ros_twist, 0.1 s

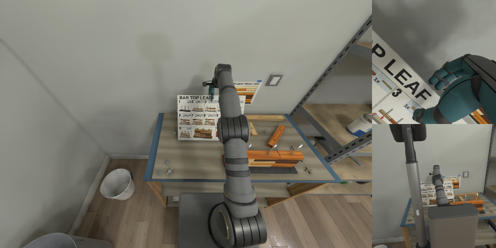R 665 3 267, -10 0 -100, 100 -1 -10, 42, tips 13 13 105, 18 67 105, 4 68 105. Base. Head 0 47. Camera 20 159 713, 68 0 -73, 0 -100 0

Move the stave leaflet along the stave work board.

twist: {linear: {x: 0.000, y: 0.000, z: 0.000}, angular: {x: 0.00, y: 0.00, z: 0.00}}
gripper: {position: 0.046}
thumb: {thumb_x: 0.000, thumb_y: 0.000, thumb_z: 0.000}
index: {index_x: 0.000, index_y: 0.000, index_z: 0.000}
middle: {middle_x: 0.000, middle_y: 0.000, middle_z: 0.000}
cmd_vel: {linear: {x: 0.000, y: 0.000}, angular: {z: 0.00}}
head: {pan: 0.00, tilt: 0.00}
